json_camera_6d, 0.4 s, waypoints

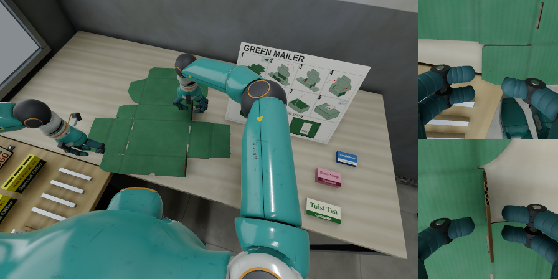R -72 -122 814, -1 44 90, 100 7 -2, 26, tips 0 -22 129, 12 21 131, -12 21 130. L -406 45 697, 13 46 88, 99 0 -15, 25, tips 0 22 129, 12 -21 131, -12 -21 131. Base. Camera 706, 1 -47 -88
{"right": {"position": [-0.072, -0.122, 0.814], "rotation": [0.073, -0.896, 0.437, 0.997, 0.072, -0.019], "gripper": 0.026, "thumb": [0.000, -0.022, 0.129], "index": [0.012, 0.021, 0.131], "middle": [-0.012, 0.021, 0.130]}, "left": {"position": [-0.406, 0.045, 0.697], "rotation": [0.065, -0.885, 0.460, 0.989, -0.005, -0.149], "gripper": 0.025, "thumb": [0.000, 0.022, 0.129], "index": [0.012, -0.021, 0.131], "middle": [-0.012, -0.021, 0.131]}, "base": [0.000, 0.000, 0.000]}

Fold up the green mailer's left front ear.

{"right": {"position": [-0.078, -0.085, 0.785], "rotation": [0.067, -0.897, 0.436, 0.998, 0.067, -0.015], "gripper": 0.073, "thumb": [0.000, -0.049, 0.145], "index": [0.012, 0.045, 0.145], "middle": [-0.012, 0.045, 0.145]}, "left": {"position": [-0.405, 0.049, 0.704], "rotation": [0.060, -0.884, 0.464, 0.989, -0.010, -0.146], "gripper": 0.025, "thumb": [0.000, 0.022, 0.129], "index": [0.012, -0.021, 0.131], "middle": [-0.012, -0.021, 0.131]}, "base": [0.000, 0.000, 0.000]}
